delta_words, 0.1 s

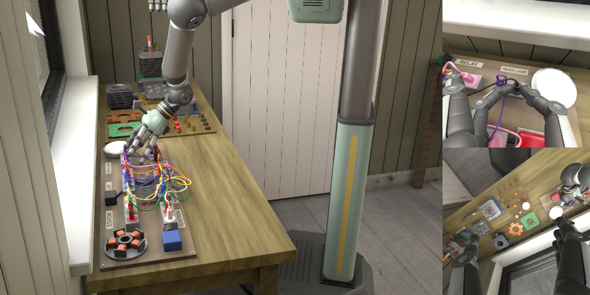R -190 232 1641, 0 100 0, -24 0 -97, 126, tips 0 -75 145, 23 74 147, 0 74 147, -23 74 147. L -292 620 1322, -70 65 -29, -35 5 94, 10, tips 0 15 144, 23 -94 136, 0 -12 146, -23 -94 136. Base. Camera 686, 0 43 90, 100 1 0

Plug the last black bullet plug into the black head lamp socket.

R right 1 tipaway 0 L right 16 up 25 away 19 tipaway 0 open 13t500505501i500491493m500493501r500488489 B500500500
